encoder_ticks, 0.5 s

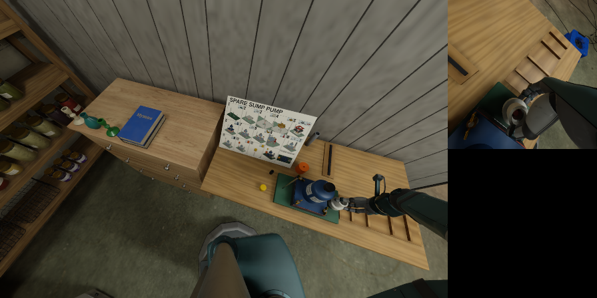R joints -29 41 100 39 57, 483 272 934, -52 29 -80, 71 -37 -60, 58, tips 14 10 124, 24 82 125, 6 84 125. Torso joints 703. Base. Head 83 62. Camera -53 237 1635, 6 47 -88, 99 -12 0
1723,2512,3182,2489,2692,58,14,10,124,24,82,125,6,84,125,703,0,0,2048,2994,2753

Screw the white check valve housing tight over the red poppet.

1710,2467,3273,2451,3324,43,19,38,119,23,71,124,6,68,122,703,0,0,2048,2993,2753
